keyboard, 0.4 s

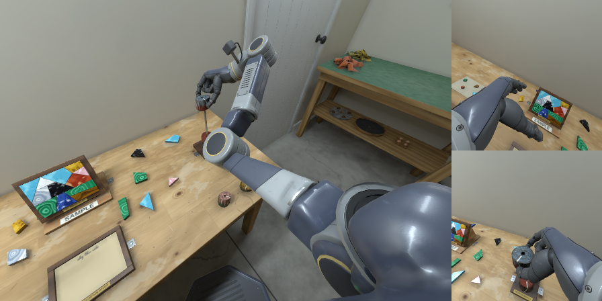R -78 319 529, -48 81 -35, -66 -7 75, 29, tips 15 16 124, 16 75 125, 6 45 63, -10 43 56, -22 42 51. L -511 310 75, 12 64 76, 99 0 -15, 96, tips 15 12 123, 21 -106 124, 4 -106 125, -13 -107 122, -28 -104 102. Base. Head -21 48. Camera 1395, 0 74 67, 100 0 0

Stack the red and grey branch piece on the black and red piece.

R> w10 i1 q9 x16
